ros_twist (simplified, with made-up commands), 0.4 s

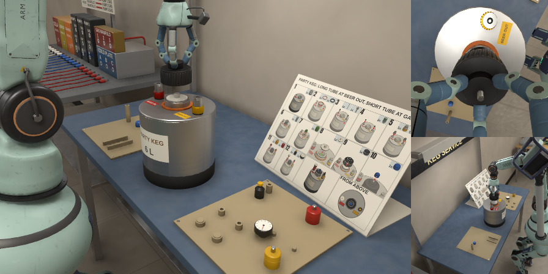R 356 52 329, 0 1 -100, -98 17 0, 35, tips 0 -24 146, 22 13 146, -23 14 146. Base. Camera -136 -755 556, 53 73 -43, 81 -59 1

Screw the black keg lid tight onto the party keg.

twist: {linear: {x: -0.001, y: -0.004, z: -0.025}, angular: {x: 0.00, y: 0.01, z: 0.00}}
gripper: {position: 0.021}
thumb: {thumb_x: 0.000, thumb_y: 0.000, thumb_z: 0.000}
index: {index_x: 0.000, index_y: 0.000, index_z: 0.000}
middle: {middle_x: 0.000, middle_y: 0.000, middle_z: 0.000}
cmd_vel: {linear: {x: 0.000, y: 0.000}, angular: {z: 0.000}}
